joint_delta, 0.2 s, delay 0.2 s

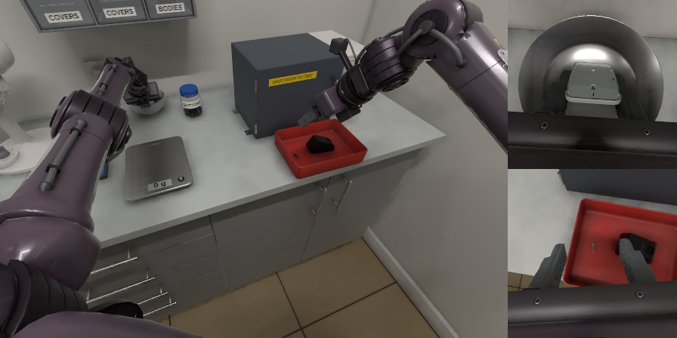R joints 90 8 -63 63 -77 -10 -99, 634 96 160, 33 50 -80, 85 -52 2, 60. L joints 91 35 138 15 28 26 48, 690 718 26, 49 46 -74, 68 -73 0, 45. Torso joints 667. Camera 131 36 479, 64 28 -72, 40 -92 0

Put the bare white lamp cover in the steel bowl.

L495505510490497507496515
